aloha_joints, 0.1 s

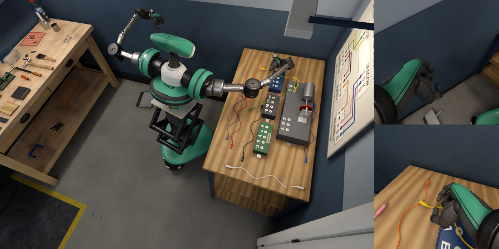R joints 98 70 -89 54 133 -68 -27, 580 -469 54, -13 48 -87, 97 22 -2, 9, tips 17 30 106, 18 64 108, 7 44 74, -10 40 66, -22 39 60. L joints 106 102 -64 115 106 -78 27, 423 392 227, 0 -34 -94, -100 -8 3, 9, tips 17 -30 106, 18 -64 108, 6 -43 74, -10 -40 66, -22 -39 60. Torso joints 182. Base. Camera -674 -742 1347, 36 36 -86, 55 -83 -11
[1.843, 1.783, -1.117, 1.999, 1.849, -1.357, 0.472, 0.09, 0.017, -0.030, 0.106, 0.018, -0.064, 0.108, 0.006, -0.043, 0.074, -0.010, -0.040, 0.066, -0.022, -0.039, 0.060, 1.710, 1.213, -1.555, 0.951, 2.314, -1.194, -0.472, 0.09, 0.017, 0.030, 0.106, 0.018, 0.064, 0.108, 0.007, 0.044, 0.074, -0.010, 0.040, 0.066, -0.022, 0.039, 0.060, 0.182, 0.000, 0.000, 0.000]

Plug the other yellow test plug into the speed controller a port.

[1.842, 1.784, -1.119, 2.000, 1.848, -1.355, 0.471, 0.10, 0.017, -0.030, 0.106, 0.018, -0.064, 0.108, 0.006, -0.043, 0.075, -0.010, -0.040, 0.066, -0.021, -0.039, 0.060, 1.728, 1.211, -1.624, 0.949, 2.359, -1.164, -0.501, 0.09, 0.018, 0.030, 0.107, 0.018, 0.064, 0.108, 0.007, 0.044, 0.074, -0.010, 0.040, 0.066, -0.021, 0.039, 0.060, 0.182, 0.000, 0.000, 0.000]
